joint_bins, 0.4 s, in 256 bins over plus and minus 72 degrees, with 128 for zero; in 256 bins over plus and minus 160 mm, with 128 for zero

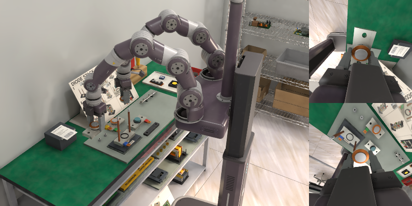R joints -36 35 14 84 -1 46 -5, 431 79 248, 1 -1 -100, 67 -74 1, 49. L joints 22 21 28 88 0 44 58, 441 344 258, 0 0 -100, 98 -17 0, 51. Torso joints 834. Base. Camera -354 1568 1324, 32 -77 -55, -92 -39 0

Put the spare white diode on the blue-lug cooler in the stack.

119 134 126 120 128 132 137 105 128 128 128 128 128 128 128 112 128 128 128 128
